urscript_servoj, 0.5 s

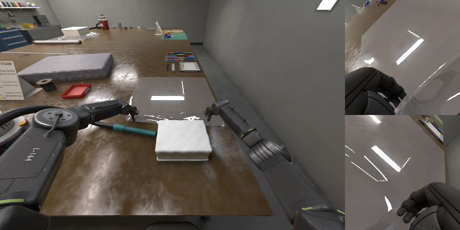R joints 56 25 -49 54 38 -55 22, 704 -242 12, 0 0 -100, 100 -1 0, 34, tips 13 17 105, 17 64 106, 4 62 105, -10 59 102, -23 63 92. L joints 85 28 -119 51 84 -29 36, 709 258 12, 0 0 -100, -100 1 0, 37, tips 13 -13 105, 18 -62 105, 4 -62 105, -11 -61 102, -23 -58 92. Torso joints 753. Base. Head 0 43. Camera 137 0 569, 73 0 -68, 0 -100 0
servoj([0.9785, 0.4342, -0.8466, 0.9363, 0.6635, -0.9584, 0.3855]) # right
rq_move(148) # right
set_thumb([0.013, 0.017, 0.105]) # right
set_index([0.017, 0.064, 0.106]) # right
set_middle([0.004, 0.062, 0.105]) # right
set_ring([-0.010, 0.059, 0.102]) # right
set_little([-0.023, 0.063, 0.092]) # right
servoj([1.4832, 0.4907, -2.0824, 0.8829, 1.4680, -0.5102, 0.6248]) # left
rq_move(139) # left
set_thumb([0.013, -0.013, 0.105]) # left
set_index([0.018, -0.062, 0.105]) # left
set_middle([0.004, -0.062, 0.105]) # left
set_ring([-0.011, -0.061, 0.102]) # left
set_little([-0.023, -0.058, 0.092]) # left
set_torso([0.753])
set_base([0.000, 0.000, 0.0000])
set_head([-0.0003, 0.7500])

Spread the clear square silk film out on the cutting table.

servoj([0.9807, 0.4301, -0.8475, 0.9258, 0.6661, -0.9581, 0.3805]) # right
rq_move(201) # right
set_thumb([0.013, 0.025, 0.105]) # right
set_index([0.017, 0.054, 0.106]) # right
set_middle([0.004, 0.052, 0.105]) # right
set_ring([-0.010, 0.049, 0.102]) # right
set_little([-0.023, 0.054, 0.092]) # right
servoj([1.4777, 0.4873, -2.0799, 0.8742, 1.4759, -0.5134, 0.6143]) # left
rq_move(196) # left
set_thumb([0.013, -0.022, 0.105]) # left
set_index([0.018, -0.052, 0.105]) # left
set_middle([0.004, -0.052, 0.105]) # left
set_ring([-0.011, -0.049, 0.102]) # left
set_little([-0.023, -0.049, 0.092]) # left
set_base([0.000, 0.000, -0.0001])
set_head([0.0025, 0.7500])
